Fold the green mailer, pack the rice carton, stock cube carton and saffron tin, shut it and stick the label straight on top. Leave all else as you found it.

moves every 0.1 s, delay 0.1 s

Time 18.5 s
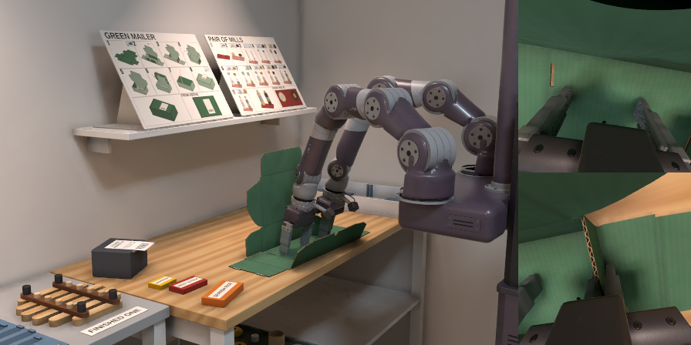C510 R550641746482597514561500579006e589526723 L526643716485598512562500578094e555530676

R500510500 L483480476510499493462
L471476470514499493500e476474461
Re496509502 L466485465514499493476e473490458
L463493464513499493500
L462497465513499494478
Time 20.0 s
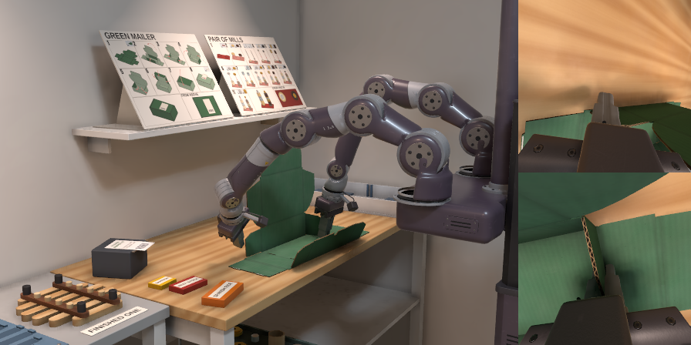C510 R550641746483598514561500579006e589525724 L487635702509578562550442565000e528543645

L520501483
L525500484499500500500
L532499493499498504500
L536499504498497507500
L535499515496497510500
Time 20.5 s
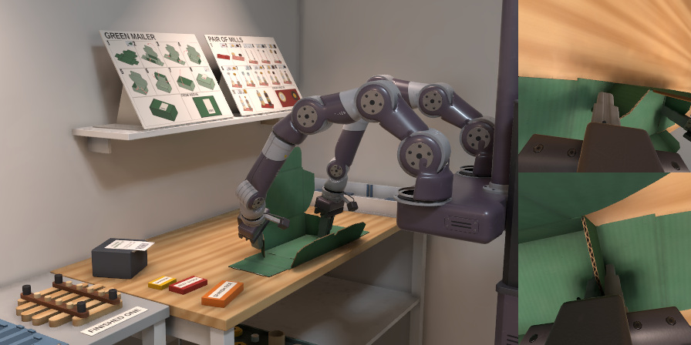C510 R550641746483598514561500579006e589525724 L501635696505578562551444566000e535534643

L530498524495496513500
L521499528495496512500
L511500530496497510500
L502501530497498508500
L497501528499499506500
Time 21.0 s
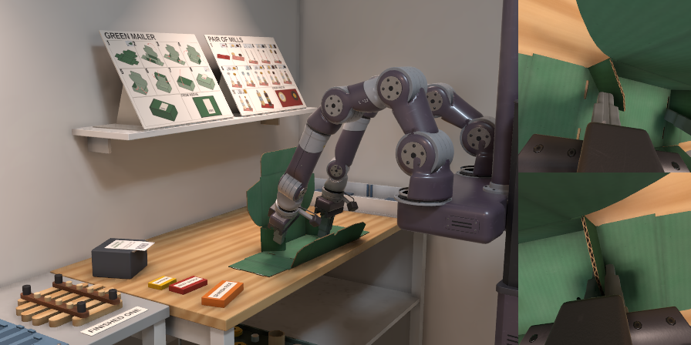C510 R550641746483598514561500579006e589525724 L514634708484582555556462573000e553530650

L493501522
L492501516500500501500
L494501509
L498498503
L512488490500500499500
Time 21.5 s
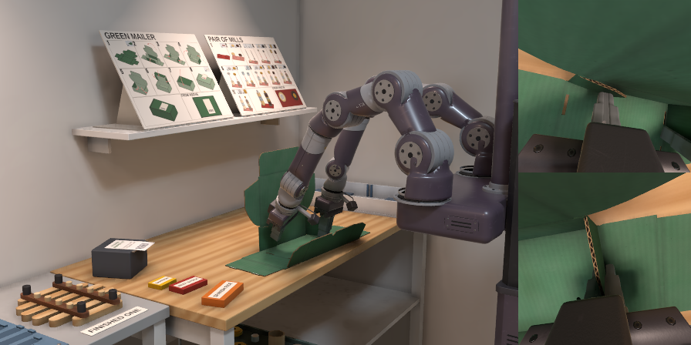C510 R549641746484598513561500579006e588525724 L512635718479582553557466575000e553533657

L524478476
L524473467499501498500
L518474462499502497500
L509476458498501497500
Re499507501 L504479455498501497500e501468476
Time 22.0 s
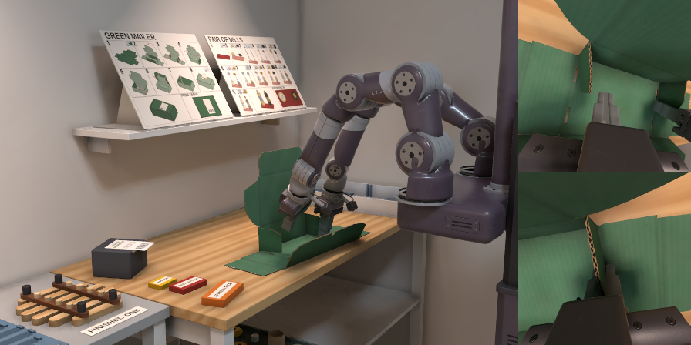C510 R549642746484598513561500579006e588525724 L521624705481582554558465574000e561520646

L506486452498501497500
L512493452498501497500
L517499453498501497500
L521504453498502497500
L523510455498502497500
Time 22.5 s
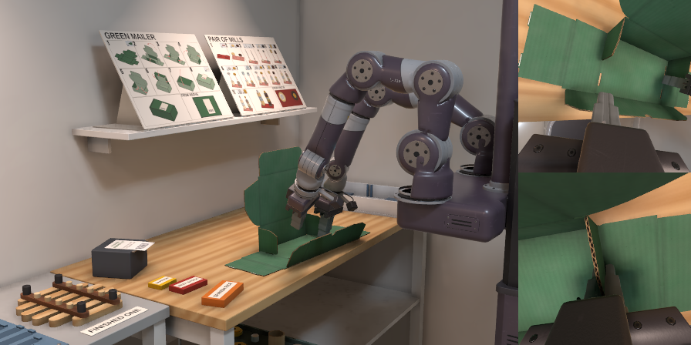C510 R549642746484598513561500579006e589525724 L527616679486584552557464574000e565508631

L523516461497501496500
L517529481497501496500
L509542503498501497500
L504547517498501497500
L502543520498501497500
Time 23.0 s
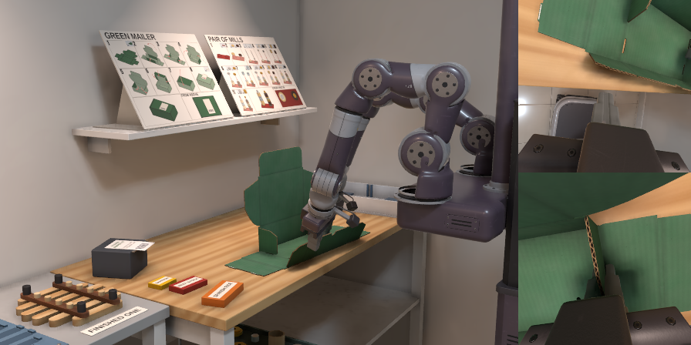C510 R549642746484598513561500579006e589525723 L536629665492586550557463573000e566515626

L502527513
hold
hold
hold
hold
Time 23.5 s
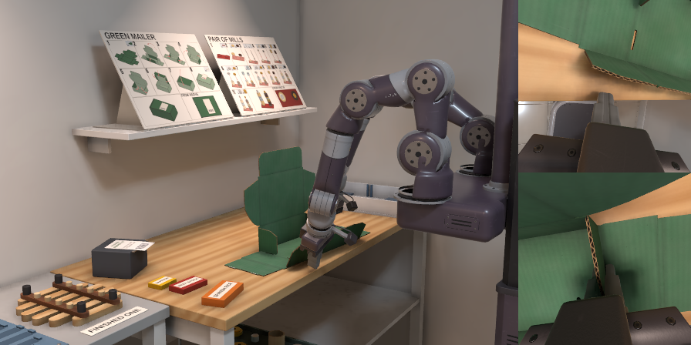C510 R549642746484598513561499579006e589525723 L537641671495587549557463573000e561525632

hold
L499500502
hold
hold
hold
Re499507501 L489497503498504501500e488496505
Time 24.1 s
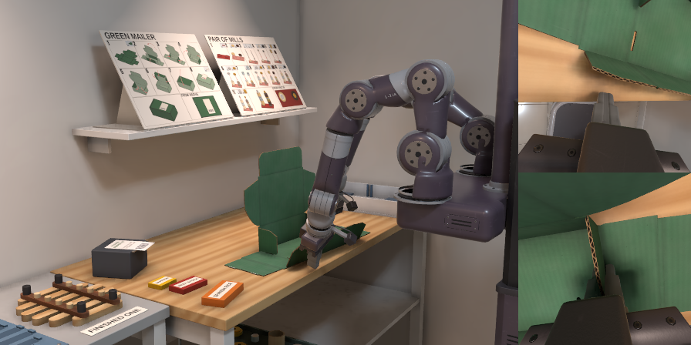C510 R549642746484598513561499579006e589525723 L537641671494587549557463573000e561525632

Re500508501 L478493505497507503500e480492508
L474493506497509503500
L476493506496509503500
L481492509496509503500
L486493511495508503500
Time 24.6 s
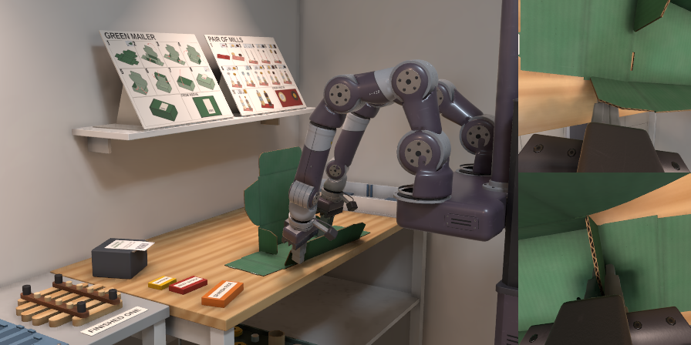C510 R549642746484598513561499579006e589525723 L526637673497590544568469566000e552522635

L488494511495508504500
L488493512495508504500
L491493514495508503500
L494495516496508502500
L496495517496508503500
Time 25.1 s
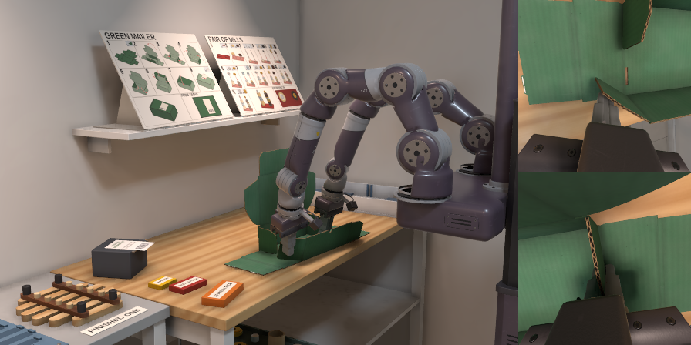C510 R549642746483598513561500579006e589525723 L520634680499593536580479557000e547518642

L497495517495508503500
L502495517495508502500
L506496517496508502500
L508497517496508502500
L509497517495509502500
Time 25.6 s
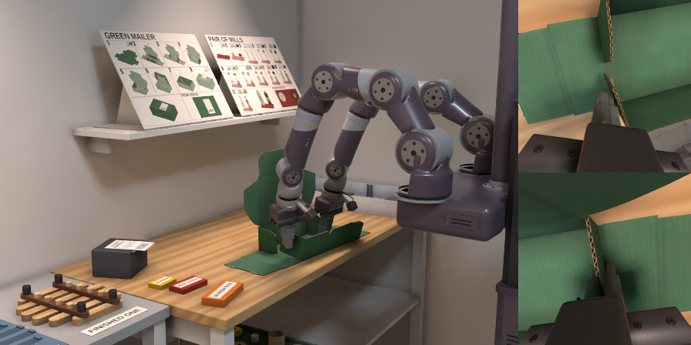C510 R549642746484598513561500579006e589525723 L520632688499596528589488545000e546515652

L517498518493512502500
L525499517492515502500
L528502512492516502500
L526504506494516502500
L519505502496513501500
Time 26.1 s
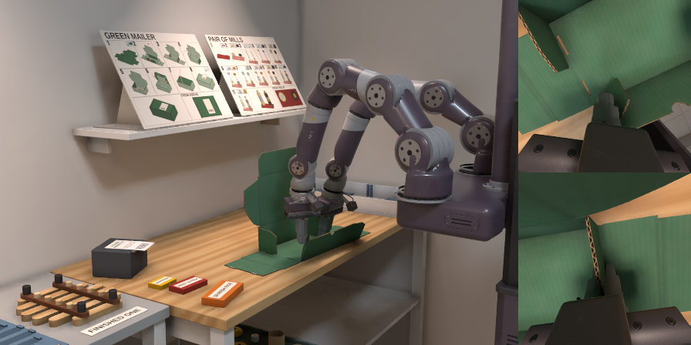C510 R549642746484598513561499579006e589525723 L532632696501599514598496522000e551513663

L512505500496511500500
L509504499496510500500
L508504499497509501500
L507504499497512501500
L505501499497517501500
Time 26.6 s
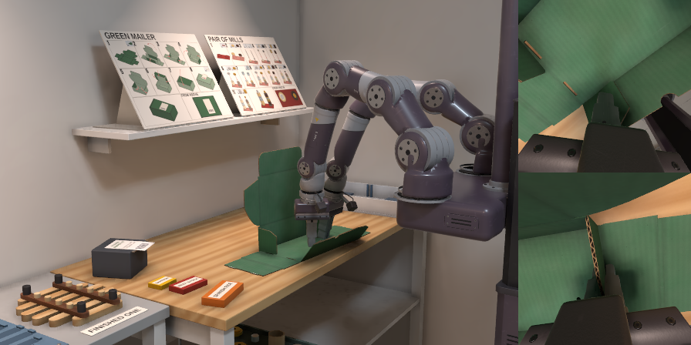C510 R549642746484598513561500579006e589525723 L538634695501600507600499501000e555514667

L499490502498518501500
L492479504498518501500
L488474505498519501500
L486475504499519501533
L483479500499518501500
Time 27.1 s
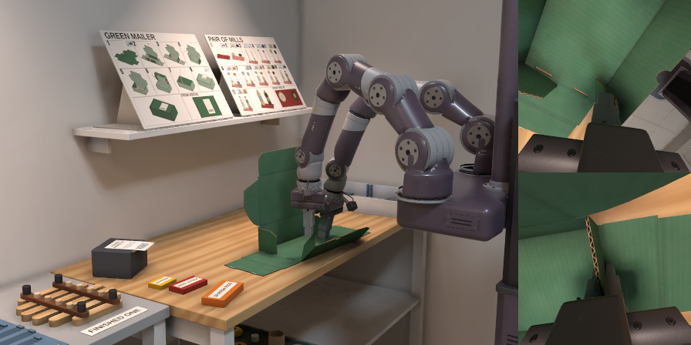C510 R549642746484598513561500579006e589526723 L535626697501600503594500466000e556510666

L481485494498518501540
L478490489498519501540
L478494487498517501535
L486497491499510501500
L495499497
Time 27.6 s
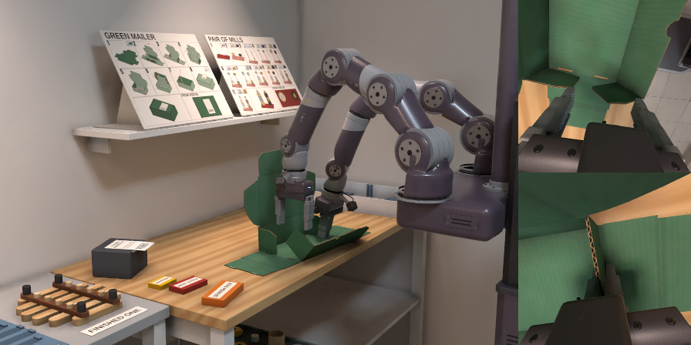C510 R549642746484598513561500579006e589526723 L524619692500600500578500437084e553507661

hold
R502510500
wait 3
L501500500
hold
hold
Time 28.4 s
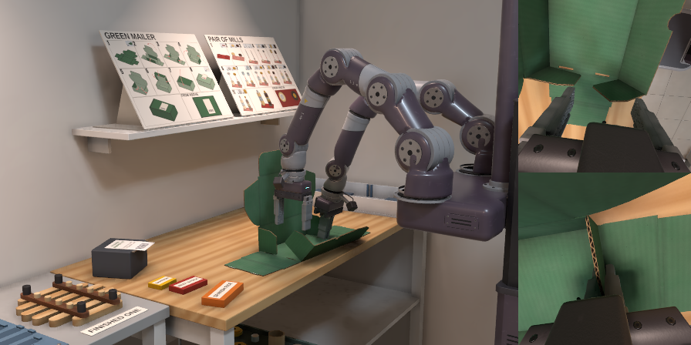C510 R549642746484598513561500579006e589526723 L524619691500600500577500436084e552507660

hold
L498510502
L496519504
L492514507
L489505510
